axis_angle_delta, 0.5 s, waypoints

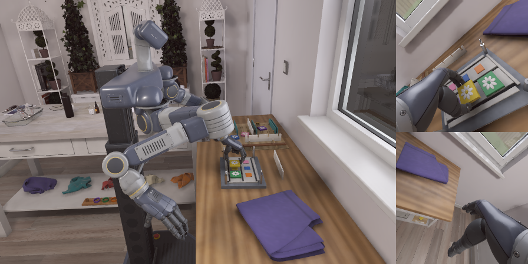R 140 -527 200, 0 0 -100, 96 -27 0, 96, tips 15 -12 123, 21 106 124, 4 106 125, -13 107 122, -28 104 102. L 413 65 67, 0 -2 -100, -100 6 -1, 47, tips 15 -15 124, 23 -77 126, 7 -77 125, -10 -42 56, -22 -42 51. Base. Camera 266 -1129 755, -2 92 -40, 100 0 -5

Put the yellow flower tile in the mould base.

right position: 0.0 0.0 0.0
left position: 0.0 0.0 -0.9; rotation: 0.32 -0.91 0.26 0.8; gripper: 3.3; thumb: 0.1 -1.6 -0.3; index: -0.1 0.9 -0.1; middle: 0.0 0.8 -0.2; ring: 0.0 0.0 0.0; little: 0.1 0.1 0.1
base: 0.0 0.0 0.0
